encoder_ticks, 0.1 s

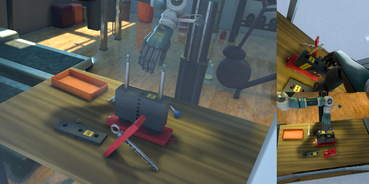R joints 73 33 -104 129 30 -96 103, 413 -36 1044, -1 -10 -100, 100 -8 0, 66, tips 15 6 124, 21 87 125, 4 88 125, -12 88 122, -28 90 109. Torso joints 884. Base. Camera 1184 241 1395, -80 -35 -49, -44 90 7
2880,2428,868,3519,2385,954,3217,66,15,6,124,21,87,125,4,88,125,-12,88,122,-28,90,109,884,0,0,2048

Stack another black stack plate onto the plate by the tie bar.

2926,2449,906,3469,2444,1004,3149,66,15,7,124,21,88,125,4,88,125,-12,88,122,-27,89,109,884,0,0,2048
